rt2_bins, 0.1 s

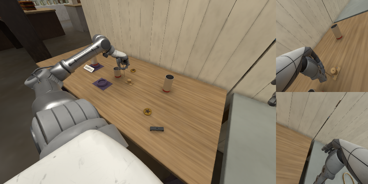R 558 -39 332, 0 0 -100, 100 -8 0, 104, tips 9 -10 133, 25 112 135, 7 113 135, -11 113 131. L 461 625 132, 5 0 -100, -94 34 -4, 0, tips 18 -43 122, 20 -56 124, 7 -49 68, -11 -46 60. Base. Camera 109 64 543, 47 54 -70, 75 -66 0

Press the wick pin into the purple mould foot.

0 128 128 128 128 128 128 0 128 128 128 128 128 128 128 128 128 128 128 128 114 139 128 128 128 134 255 128 128 128 128 128 128 128 128 128 128 128 128 128 128 128
